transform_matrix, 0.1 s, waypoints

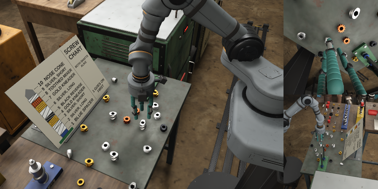R 475 -10 84, -1 -1 -100, 99 -15 -1, 46. Base. Camera 265 612 841, 23 -67 -70, -95 -32 -1
matrix: 0.150 0.989 -0.012 0.475 0.989 -0.150 -0.008 -0.010 -0.010 -0.010 -1.000 0.084; gripper: 0.046
base: 0.000 0.000 0.000

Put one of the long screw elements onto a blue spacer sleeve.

matrix: 0.098 0.995 -0.006 0.474 0.995 -0.098 0.002 -0.006 0.002 -0.006 -1.000 0.059
